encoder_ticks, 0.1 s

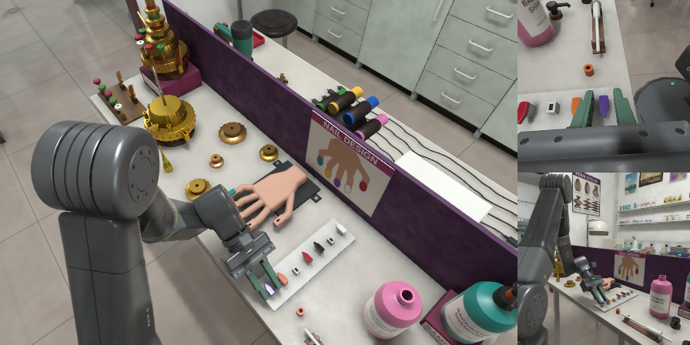R joints -27 43 110 -38 72 -21, 409 -28 42, -20 -76 -62, -97 25 0, 26. Torso joints 336. Base. Camera 216 -161 792, 47 37 -80, 59 -81 -3
1744,2535,3296,1611,2864,1808,26,336,0,0,2048

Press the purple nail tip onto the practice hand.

1744,2535,3296,1611,2864,1808,0,336,0,0,2048
